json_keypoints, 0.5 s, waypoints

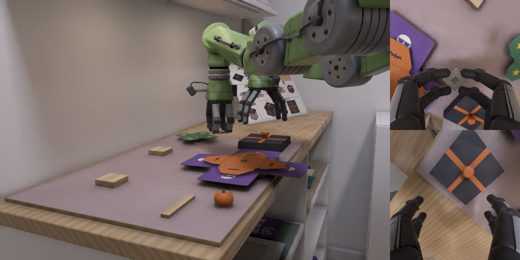R 417 -394 944, 0 0 -100, 70 71 0, 122, tips 18 -69 147, 18 70 147, -18 69 147, -18 -69 147. L 485 -196 926, 1 0 -100, 57 -82 1, 17, tips 19 17 130, 18 -16 130, -18 -14 131, -18 14 131. Base. Camera 106 732 1124, 43 -88 -18, -90 -44 -2
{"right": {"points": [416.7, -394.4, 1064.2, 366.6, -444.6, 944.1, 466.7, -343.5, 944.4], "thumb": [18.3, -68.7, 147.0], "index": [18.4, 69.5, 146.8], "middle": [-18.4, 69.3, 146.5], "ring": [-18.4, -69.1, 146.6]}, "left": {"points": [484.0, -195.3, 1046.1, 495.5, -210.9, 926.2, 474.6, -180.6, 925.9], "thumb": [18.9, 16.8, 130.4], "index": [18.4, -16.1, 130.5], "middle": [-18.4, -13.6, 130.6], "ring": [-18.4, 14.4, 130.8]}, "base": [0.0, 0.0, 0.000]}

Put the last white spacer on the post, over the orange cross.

{"right": {"points": [416.6, -394.1, 1064.3, 366.5, -444.4, 944.2, 466.6, -343.3, 944.4], "thumb": [18.3, -68.8, 146.9], "index": [18.4, 69.0, 146.0], "middle": [-18.4, 69.1, 146.2], "ring": [-18.4, -68.9, 146.3]}, "left": {"points": [402.7, -101.7, 1041.7, 411.4, -109.9, 921.8, 396.3, -93.8, 921.6], "thumb": [18.8, 14.5, 129.0], "index": [18.4, -10.4, 128.1], "middle": [-18.4, -7.9, 127.4], "ring": [-18.4, 8.1, 127.5]}, "base": [0.1, 0.0, 0.000]}
